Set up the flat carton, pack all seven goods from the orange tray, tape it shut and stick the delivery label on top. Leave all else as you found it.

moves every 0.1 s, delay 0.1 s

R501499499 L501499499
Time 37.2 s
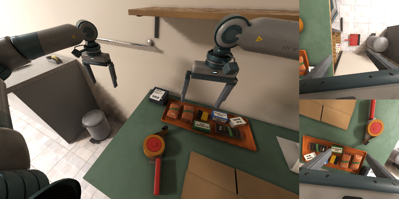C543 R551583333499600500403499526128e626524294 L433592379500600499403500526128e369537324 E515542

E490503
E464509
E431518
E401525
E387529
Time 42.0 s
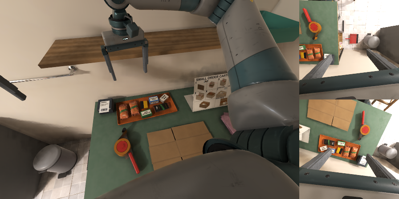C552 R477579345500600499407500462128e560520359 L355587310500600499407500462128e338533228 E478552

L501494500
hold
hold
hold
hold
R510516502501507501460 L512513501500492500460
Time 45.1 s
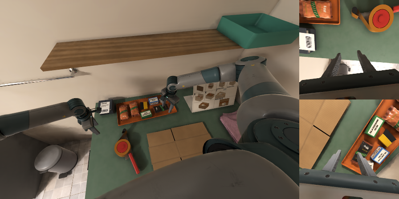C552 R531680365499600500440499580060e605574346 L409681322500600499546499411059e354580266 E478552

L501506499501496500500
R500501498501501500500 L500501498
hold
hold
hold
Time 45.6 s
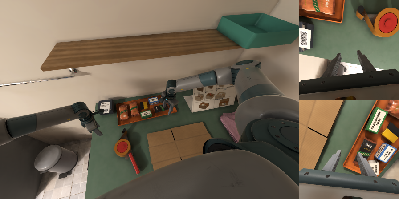C552 R532686366500600500446500584060e604577346 L409686323500600499554500416059e356583267 E478552

hold
hold
R499498498
R500497498 L500498498
hold
R500498499
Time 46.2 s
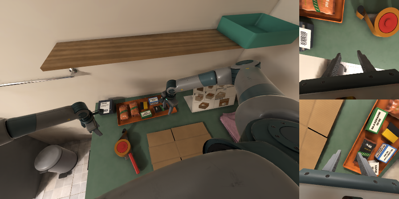C552 R532686366500600500446500584060e604577346 L409686322500600499554500416059e356583266 E478552

hold
hold
B497499498
B490496493
B479492485
B468488477
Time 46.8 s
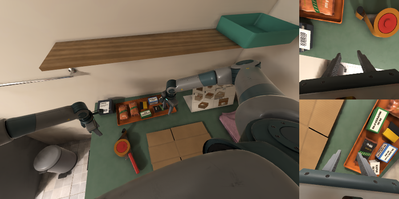C553 R533686365501600500446500584060e605577345 L410686322500600499554499416059e357583265 E478552

B458485471
B449482465
B443480460
B439479457
B437479456
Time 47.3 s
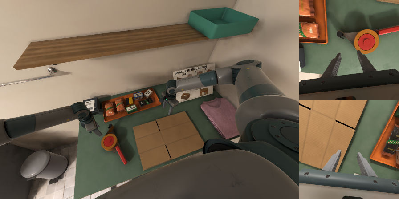C553 R532685365500600500446500584060e604577346 L410685322500600500554500416059e356583266 E478552

B437479456
B440479458
B445481461
B451483465
B459485471
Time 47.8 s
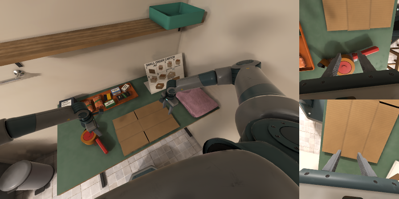C552 R532686366500600500446500584060e603577347 L409685323500600500554500416059e355583267 E478552

B469488478
B480493485
hold
hold
hold
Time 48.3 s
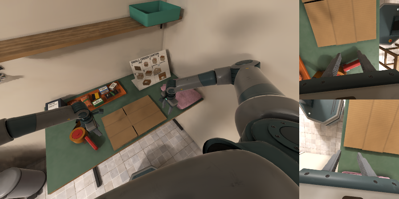C552 R531686367500600501446499584060e602578348 L408685323500600500554500416059e354583268 E478552

hold
hold
hold
L501498498
hold
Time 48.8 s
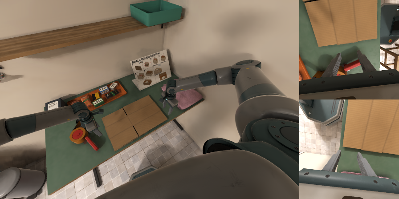C553 R532686366500600500446500584060e604577346 L409686322500600500554500416059e356583266 E478552

hold
hold
hold
hold
hold
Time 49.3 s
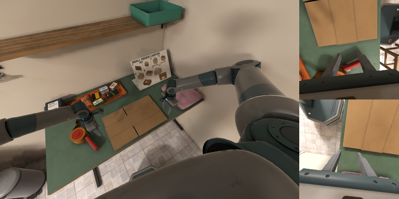C553 R532686366500600500446500584060e604577346 L409686322500600499554499416059e356583266 E478552

R494509513 L500509500
R488519527 L500519501
R482527538 L501527502
R481529542 L501530503
R481530543 L501531503
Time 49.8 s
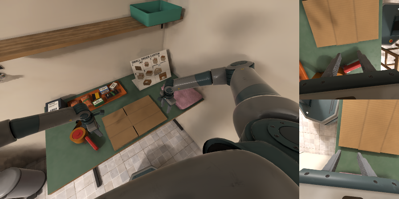C552 R529690373500600500446500584060e598580349 L409690323500600499554499416059e357586267 E478552

R481529543 L501530503
R482530543 L501530502501500500500
R482529541 L501529502
R487526530 L500527501
R492522516 L500523500
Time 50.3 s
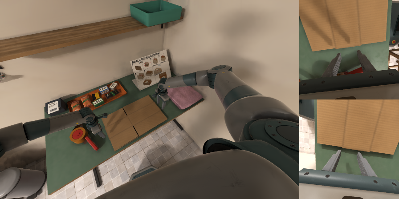C553 R522703390500600499446501584060e582589352 L410703324500600499554499416059e362593268 E478552

R497519506 L500520499
R500516501 L501517499
R501512499 L500511499
L500506499
hold
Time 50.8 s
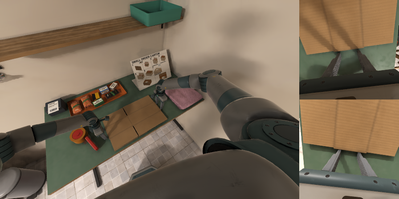C553 R520711394500600500446500584059e575594351 L410711325500600500554500416059e365598268 E478552

R500502499
hold
hold
R496500497 L504499501
R493498494 L507498503
R490497493 L510497505
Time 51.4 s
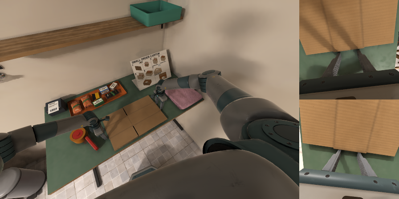C552 R520711395500600500446500584060e575595352 L410711325500600500554500416059e365598269 E478552

R490496492 L509497505
R492491494 L506497503
R492485494
R492480494
R492478494 L506497502
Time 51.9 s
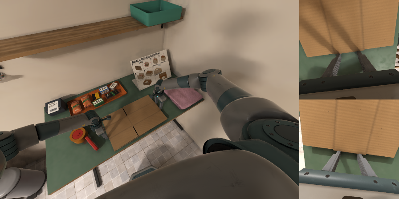C553 R518709393502600501447500585060e575593352 L411711325499600499554500416060e366598270 E478552

R493475494e504486505 L505497502
R492471495e505484505 L505497502502500498500
R492463494e507479506 L510495505
R492456493 L517493509
R489451491 L523489513
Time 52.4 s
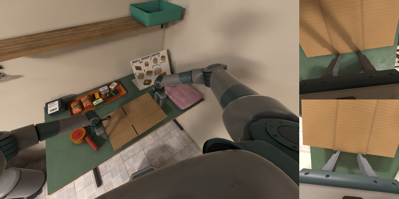C553 R518700393502600501447500585060e578587353 L411711325498600499554500416060e366598270 E478552

R483451488 L528486516e513497518
R476454484 L530483519
R473457482 L528482517
R470463479 L527482516
R468469477 L527481515503501495500
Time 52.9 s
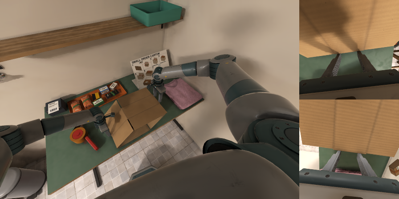C552 R513679390501600502446499584060e582577356 L418707330498600499554500416059e370597276 E478552

R469472478 L518484511504500494500
R468474478 L513486508506500491500
R466476477 L508490504507500490500
R465479476 L505493502507500489500
R462484474e471496507 L505496501507501489500
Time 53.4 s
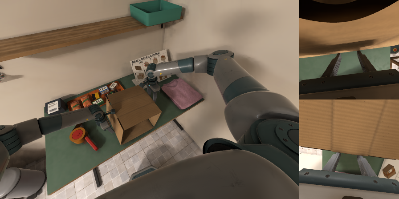C553 R502669383500600501447500585060e578572357 L424702333506600504554500416060e368596274 E478552

R464490476e471499506 L503499501507500488500
R468497479e471502505 L504501501509500485500
R471503480e473506503 L504502501511500482500
R473507481e473508502 L503502500512500480500
R473510481 L501502499513500480500
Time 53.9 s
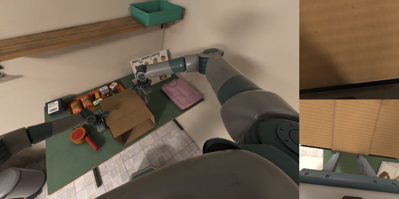C553 R487666373500600500446500584060e568572360 L426702334527595516554500416059e362598265 E478552

R472513481 L498503498514500479500
R471515481 L496504497514500479500
R471518481 L494504497514500480500
R472521481 L493505497513499480500
R474523482 L494506497513499480500
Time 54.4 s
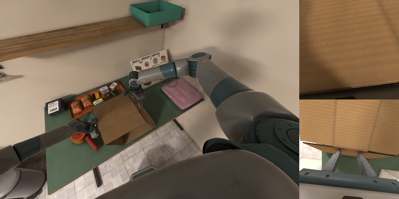C552 R476672366501600500446500584060e557577360 L426704334552579532553499415059e357604250 E478552

R477523484 L494506497513499481500
R483519488 L496504497511499485500
R491510493
R504496502 L502497500500500502500
R515485507 L505494502493500512500
